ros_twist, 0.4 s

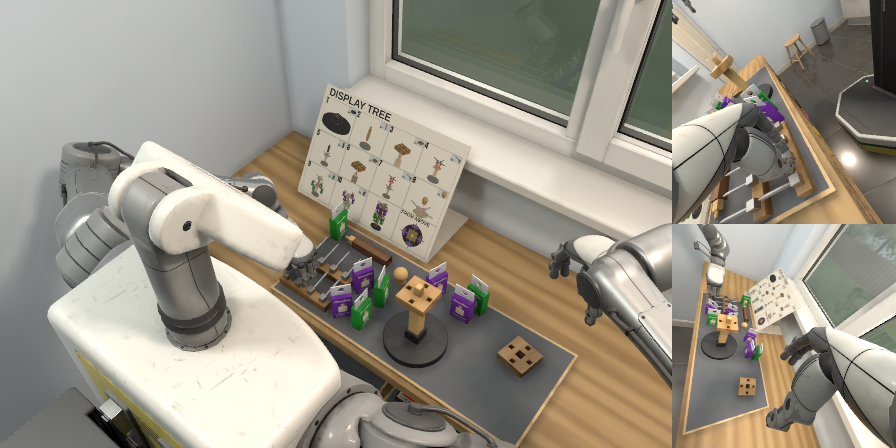R 568 -242 353, 0 0 -100, 64 77 0, 81, tips 11 2 134, 26 100 135, 7 100 135, -11 44 71. L 488 320 49, 2 0 -100, 0 100 0, 1, tips 17 -39 135, 17 -67 136, 7 -47 81, -11 -44 72. Base. Camera -141 -380 1192, 51 47 -72, 63 -77 -5

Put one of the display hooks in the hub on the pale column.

right_twist: {linear: {x: 0.000, y: -0.001, z: 0.000}, angular: {x: 0.00, y: 0.00, z: 0.00}}
right_gripper: {position: 0.082}
right_thumb: {thumb_x: 0.000, thumb_y: 0.000, thumb_z: 0.000}
right_index: {index_x: 0.000, index_y: 0.000, index_z: 0.000}
right_middle: {middle_x: 0.000, middle_y: 0.000, middle_z: 0.000}
right_ring: {ring_x: 0.000, ring_y: 0.000, ring_z: 0.000}
left_twist: {linear: {x: 0.000, y: 0.001, z: 0.023}, angular: {x: 0.00, y: 0.00, z: 0.00}}
left_gripper: {position: 0.001}
left_thumb: {thumb_x: 0.003, thumb_y: -0.032, thumb_z: -0.010}
left_index: {index_x: 0.005, index_y: 0.033, index_z: -0.011}
left_middle: {middle_x: 0.001, middle_y: 0.000, middle_z: -0.013}
left_ring: {ring_x: 0.000, ring_y: 0.000, ring_z: -0.010}
cmd_vel: {linear: {x: 0.000, y: 0.000}, angular: {z: 0.000}}
